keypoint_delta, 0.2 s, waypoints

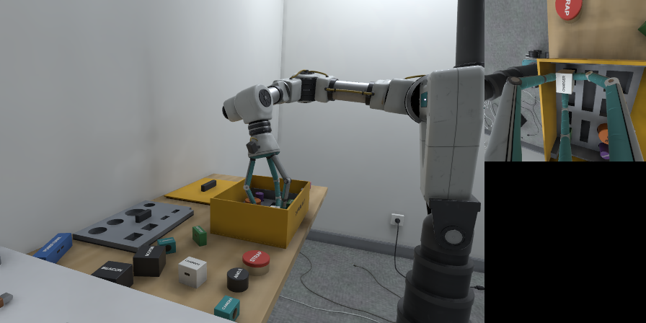R 90 270 729, 20 96 -20, -58 28 76, 38, tips 0 -26 199, 22 13 200, -22 12 199. Base. Camera 343, 0 19 98, 100 -2 0

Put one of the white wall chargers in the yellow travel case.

R500527500492504511509495489t500506499i492494498m507496498
